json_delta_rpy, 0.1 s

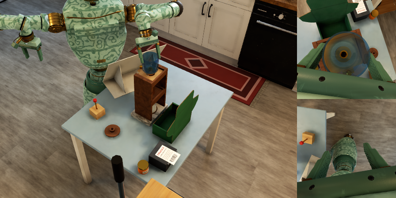R 377 -367 419, -1 0 -100, -48 -88 0, 72. L 551 237 429, 50 8 -86, 18 -98 1, 89. Base. Camera 1754 -96 1402, -67 18 -72, 25 97 1

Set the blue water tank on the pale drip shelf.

{"left": {"position": {"x": 0.2, "y": -0.3, "z": -3.1}, "grip": 0.71}}
